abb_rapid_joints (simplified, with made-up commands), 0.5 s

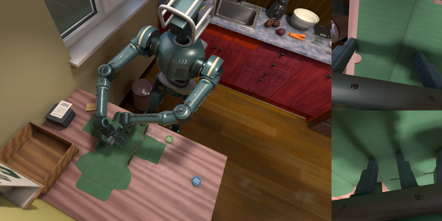R joints 72 18 -88 54 105 -66 -70, 565 -50 18, -6 46 -88, -99 -15 -1, 31. L joints 82 -1 -104 62 107 -81 -22, 431 -54 33, -32 -4 -95, 94 14 -32, 95. Torso joints 444. Base. Camera 797 298 1047, -49 -20 -85, -52 85 9
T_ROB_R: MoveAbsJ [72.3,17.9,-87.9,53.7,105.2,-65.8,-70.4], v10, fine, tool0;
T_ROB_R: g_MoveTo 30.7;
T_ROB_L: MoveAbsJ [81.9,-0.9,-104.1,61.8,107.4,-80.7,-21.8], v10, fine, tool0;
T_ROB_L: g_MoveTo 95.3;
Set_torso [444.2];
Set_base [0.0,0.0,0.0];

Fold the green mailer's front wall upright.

T_ROB_R: MoveAbsJ [71.2,16.8,-88.3,51.8,104.8,-65.0,-71.3], v20, fine, tool0;
T_ROB_L: MoveAbsJ [87.9,0.7,-113.0,84.4,87.7,-67.3,3.3], v200, fine, tool0;
T_ROB_L: g_MoveTo 89.9;
Set_torso [442.6];
